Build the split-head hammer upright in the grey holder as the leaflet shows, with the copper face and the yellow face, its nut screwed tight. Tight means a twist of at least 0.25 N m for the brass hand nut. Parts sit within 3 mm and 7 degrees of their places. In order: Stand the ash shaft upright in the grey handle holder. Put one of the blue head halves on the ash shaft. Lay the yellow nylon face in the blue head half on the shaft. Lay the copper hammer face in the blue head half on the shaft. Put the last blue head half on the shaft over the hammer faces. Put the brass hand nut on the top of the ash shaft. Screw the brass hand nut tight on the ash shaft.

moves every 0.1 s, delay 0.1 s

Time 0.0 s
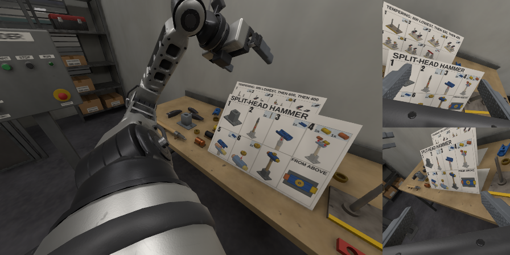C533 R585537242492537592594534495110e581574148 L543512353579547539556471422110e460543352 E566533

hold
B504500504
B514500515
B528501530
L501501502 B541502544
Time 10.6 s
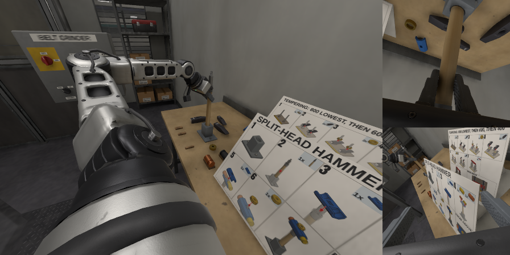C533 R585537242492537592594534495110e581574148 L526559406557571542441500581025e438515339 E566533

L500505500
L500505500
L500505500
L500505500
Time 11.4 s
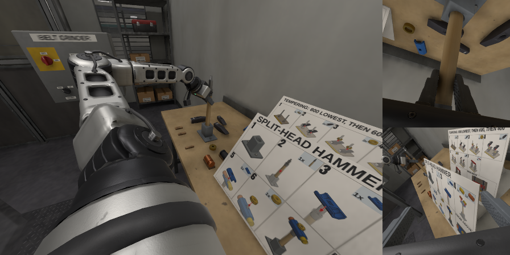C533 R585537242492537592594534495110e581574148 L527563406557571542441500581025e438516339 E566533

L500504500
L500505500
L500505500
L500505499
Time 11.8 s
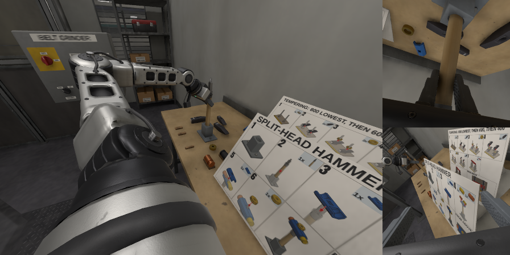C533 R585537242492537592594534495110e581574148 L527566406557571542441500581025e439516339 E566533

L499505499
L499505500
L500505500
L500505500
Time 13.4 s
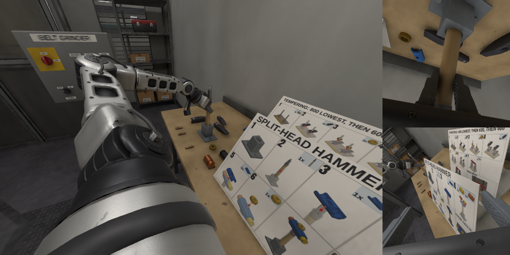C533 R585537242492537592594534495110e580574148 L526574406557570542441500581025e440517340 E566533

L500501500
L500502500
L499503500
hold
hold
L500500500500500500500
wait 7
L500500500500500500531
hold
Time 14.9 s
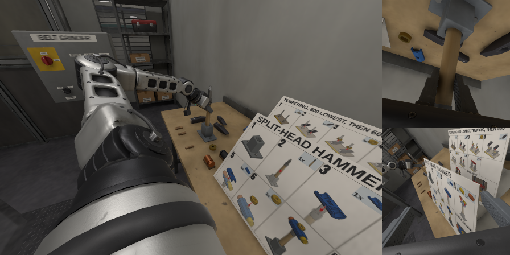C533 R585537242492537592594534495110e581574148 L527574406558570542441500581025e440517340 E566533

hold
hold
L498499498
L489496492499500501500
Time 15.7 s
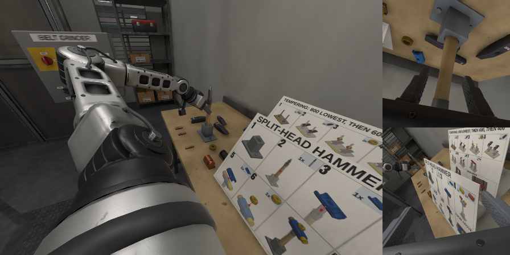C533 R585537242492537592594534495110e581574148 L519572400556572541439502579056e434511334 E566533

L505514475480489497500
L514518478478487498500
L516518479477486499500
L517517479477486499500
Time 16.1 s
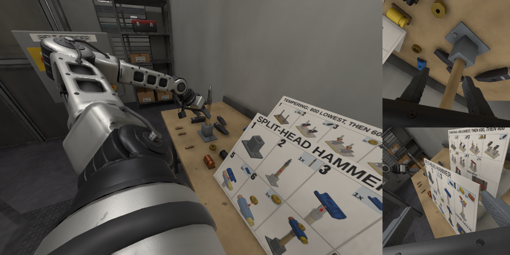C533 R585537242492537592594534495110e580574148 L519575389554579530429523566056e434509333 E566533

L519517480478487500500
L520516482478487501500
L521515482478487502500
L522515483478487504500
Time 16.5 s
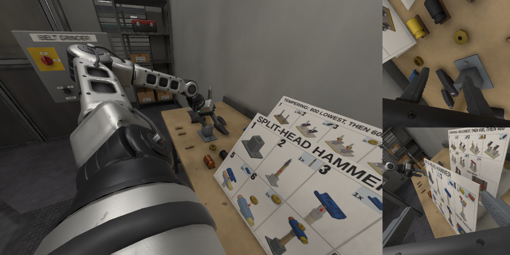C533 R585537242492537592594534495110e581574148 L527583381549586513418541539056e440513339 E566533

L524514483478487505500
L526513484478487506500
L527512485478488507500
L527512487479488508500
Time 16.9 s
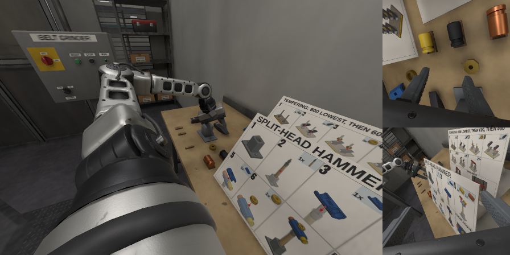C533 R585537242492537592594534494110e581574148 L537588373542590493410543508056e449525348 E566533

L528510488479488509500
L530509489480489511500
L531508490481490512500
L530507491482491513500
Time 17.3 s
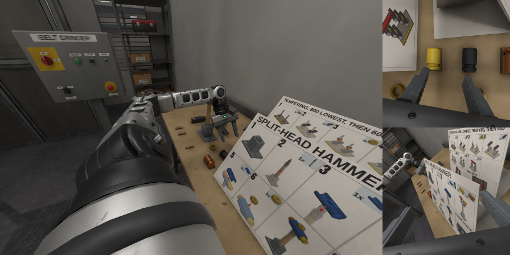C533 R585537242492537592594534494110e581574148 L549593368533590471406528480056e466547352 E566533

L527505493484493513500
L521504494488495511500
L514502496492496507500
L506501499496498504500
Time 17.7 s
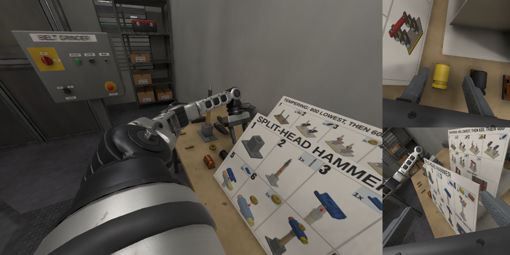C533 R585537242492537592594534494110e580574148 L560595365521586453406504466056e489556351 E566533

hold
hold
hold
hold
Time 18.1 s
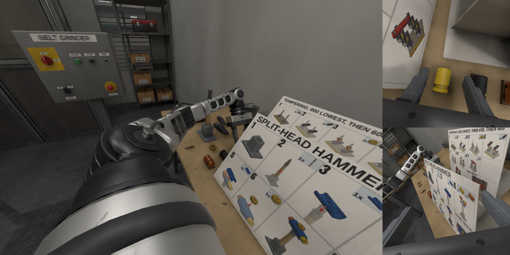C533 R585537242492537592594534495110e581574148 L562595364518585450406499465056e493556351 E566533

L502511496
L504522492500499499500
L504527491
L503525493500499500500
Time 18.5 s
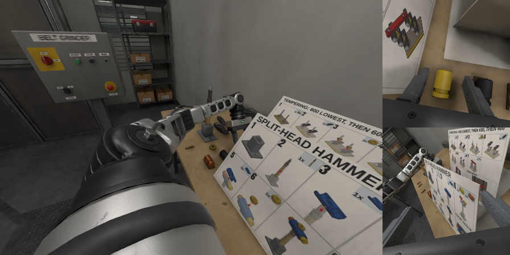C533 R585537242492537592594534495110e580574148 L563601362519585450407500464056e492558350 E566533

L502522495
L502519496
L501511498
hold
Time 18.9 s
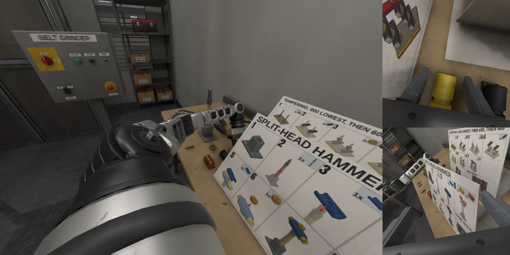C533 R585537242492537592594534495110e581574148 L564610360519585450407500463056e492562349 E566533

L500500500
L500500500501500500460
L500500500500500500460
L500500500500500500460
L500500500500500500469
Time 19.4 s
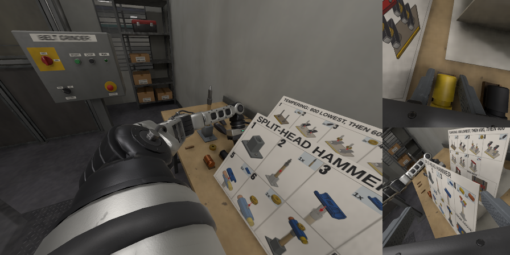C533 R585537242492537592594534495110e581574148 L564610360519585451407500463031e492562349 E566533

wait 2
E493500
E474501
E445501
E413502
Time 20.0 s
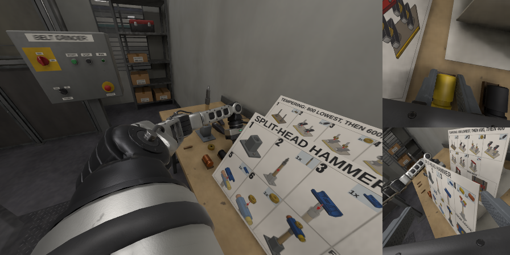C533 R585537244489537592594534497110e583574150 L560610362521585451408500461031e489562348 E564533

E383502
E361503
E347503
E344503
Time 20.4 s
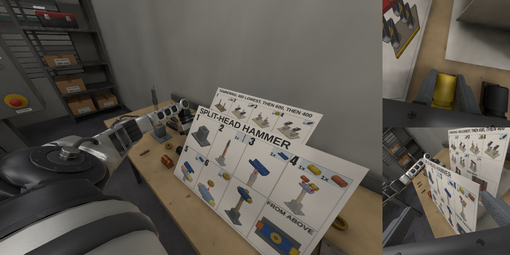C534 R571537278451537579586534537110e608574192 L498610374539585465433500426031e439562332 E539534

E352503
E369503
E395502
E428502
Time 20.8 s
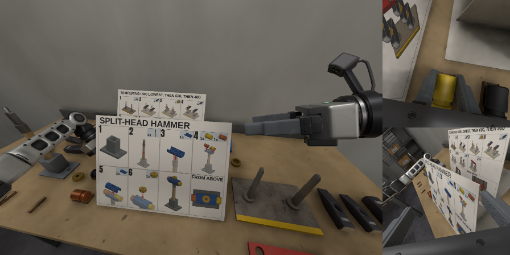C534 R527537310414537534547534582110e609573264 L411610344553585495491500400031e390561275 E502535

hold
hold
hold
hold
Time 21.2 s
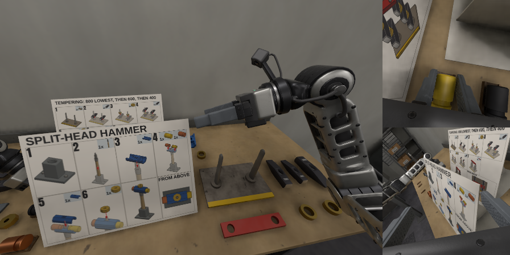C535 R507537314408537512526534591110e597573289 L386610319552585508516500401031e382561246 E488535

hold
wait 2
Re507495498
Re520483495
Re529472492
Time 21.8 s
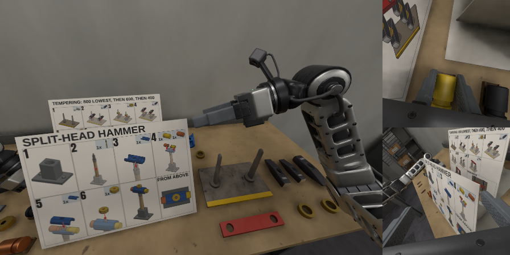C535 R506537314408537512525534591110e598573289 L386610318552585508516500401031e382561246 E488535

Re530468491
Re525468491
Re522468491
Re519469491
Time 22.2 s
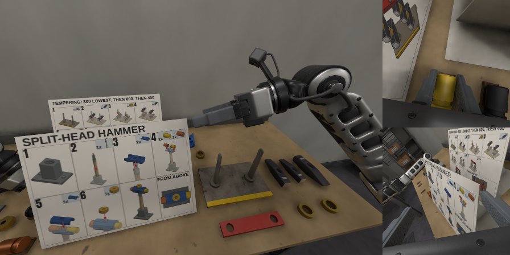C535 R506537314408538512525534591110e609560286 L386610318552585508516500401031e382561246 E488535

Re516471491
Re512474492
Re510476493
Re509478493
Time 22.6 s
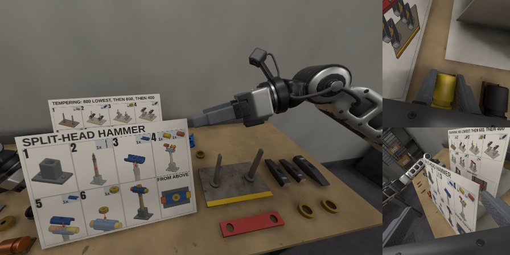C535 R506537314408537512525534591110e616548282 L386610318552585508516500401031e382561246 E488535

Re507481494
Re504484496
Re504485496
Re504485496
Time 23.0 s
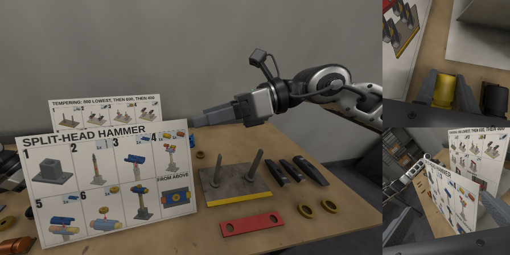C535 R506537314408537512525534591110e619539280 L386610318552585508516500401031e382561246 E488535

hold
hold
hold
hold
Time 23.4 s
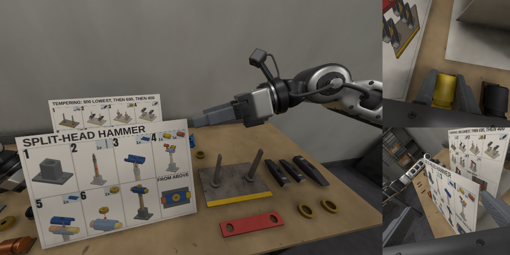C535 R506537314408537512525534591110e620536279 L386610318552585508516500401031e382561246 E488535

R505508509498502498460 L500488500
R510517520496505495500 L500475500
R514526531493508492500 L500461498
R515532538492511490500 L501454493500499499500e490482490
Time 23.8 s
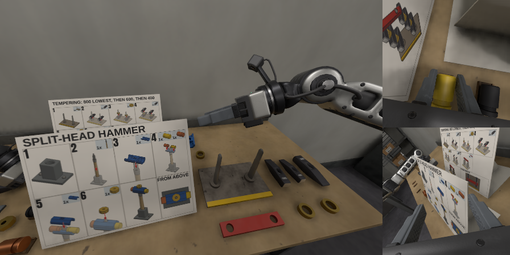C535 R509542320410542514531536588070e620536279 L386603318552585509516500401031e381560245 E488535

R514536542491513489500 L501452483501497498500
R512537543491515488500 L502454475501496498500
R509538543491516486500 L503456471500495498500
R506538544491518485500 L504457471500495497500
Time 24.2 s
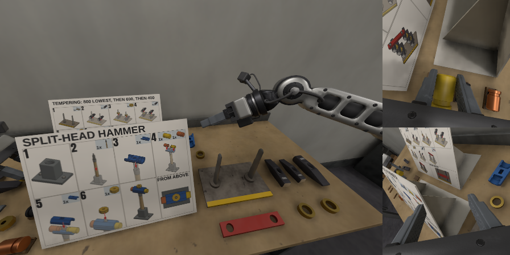C535 R515557338423559524553540574070e617538284 L386583310553584512521501402031e376552237 E488535

R501538543492519485500 L507456472500495497500
R497538542494520485500e471499531 L510455474501495497500
R494537542496521484500e466499532 L515454478501495497500
R491536541497521484500 L520454483501495496500
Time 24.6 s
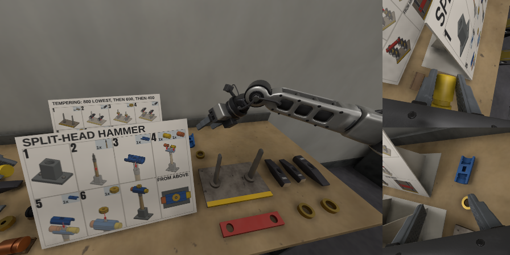C535 R515573356446577534579533552070e607539296 L390564299554582517529501404031e372544223 E488535

R486536539498522485500 L526455491500495496500
R483535538501522485500 L532458499501495497500
R481532535503521485500 L537463507501495497500
R480528531504519487500 L539468514501495497500
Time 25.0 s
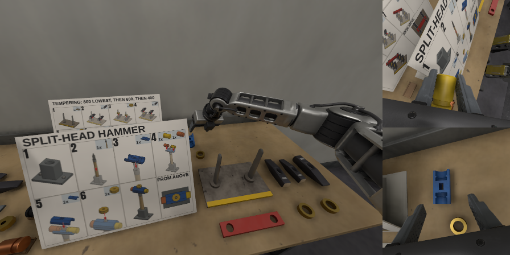C535 R509589372477586545596514524070e587541309 L401546296556580522536501407031e372539221 E488535

R483521524504515490500 L541474521500495497500
R488514516503510494500 L542478525500496498500
R494506508502505497500 L540482526501496498500
L536487526501497498500
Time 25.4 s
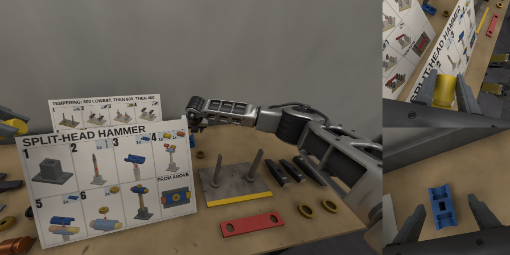C535 R503597381497586551600501505070e567543316 L419535304557578526542500409031e374541237 E488535

L528491520501498498500
L519494514501498499500
L509497507
hold
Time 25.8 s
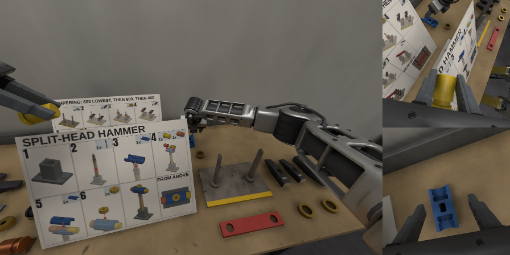C535 R503597381498586551600500504070e566544316 L430531312557577529545500411031e378541249 E488535

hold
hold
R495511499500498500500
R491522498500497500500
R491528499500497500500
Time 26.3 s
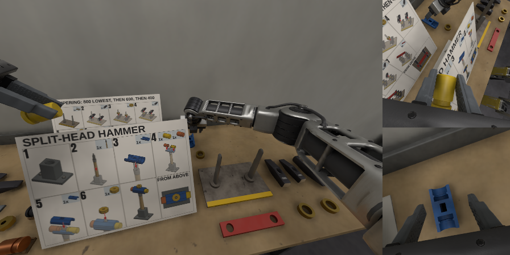C535 R502598382497586552600500505070e565544316 L430531312557576529545500411031e378541250 E488535

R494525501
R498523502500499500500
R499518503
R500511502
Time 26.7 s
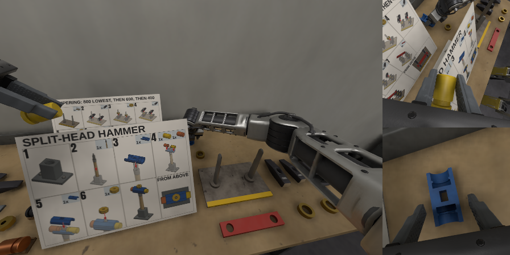C535 R500609382496586551600500508070e562550315 L430531312557577529545500411031e378541250 E488535

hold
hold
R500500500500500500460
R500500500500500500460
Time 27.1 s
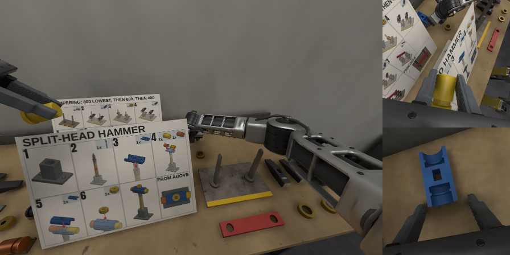C535 R500612382495586551600500509070e561551315 L430531312557576529545500411031e378541250 E488535

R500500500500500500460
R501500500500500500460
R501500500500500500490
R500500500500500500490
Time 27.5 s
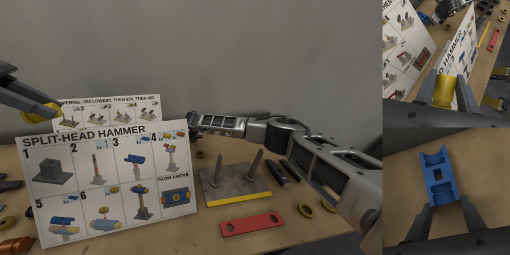C535 R500612382495586551600500509046e561551315 L430531312557576529545500411031e378541250 E488535

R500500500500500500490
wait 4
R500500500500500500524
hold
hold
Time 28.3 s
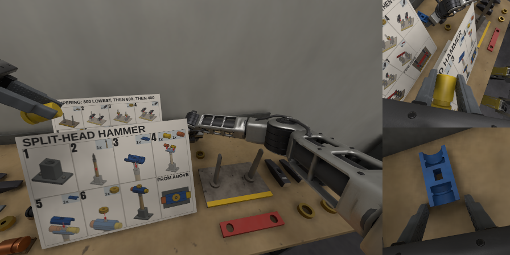C535 R500612382495586551600500509070e561551315 L430531312557577529545500411031e378541250 E488535

hold
R500499506502500500500
R498497515505499500500
R497496521506498501500
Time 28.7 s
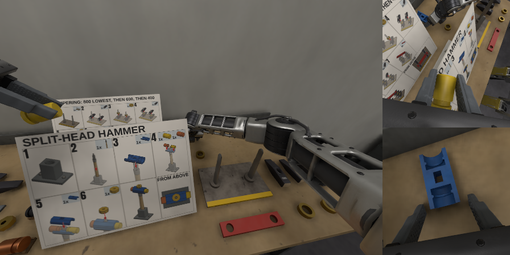C535 R500612384495585553600500509070e561551315 L430531312557577529545500411031e378541250 E488535

R496498523507497501500
R497500521507497501500
R497502518506498500500
R498502513504499500500
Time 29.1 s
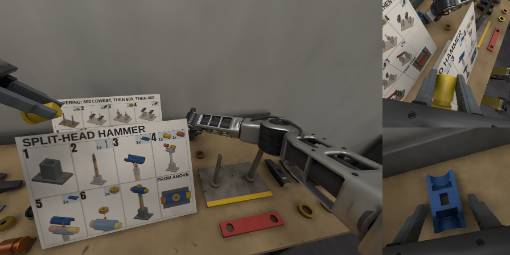C535 R498611393492579560599500513070e557552315 L430531312557577529545500411031e378541250 E488535

R499501506
hold
hold
R500500500500500500460
R500500500500500500460
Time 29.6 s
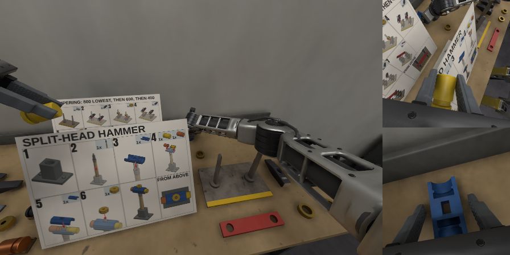C535 R498612395492578562599500513070e555553315 L430531312557576529545500411031e378541250 E488535

R500500500500500500460
R500500500500500500460
R500500500500500500490
R500500500500500500490
R500500500500500500490
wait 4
R502487500
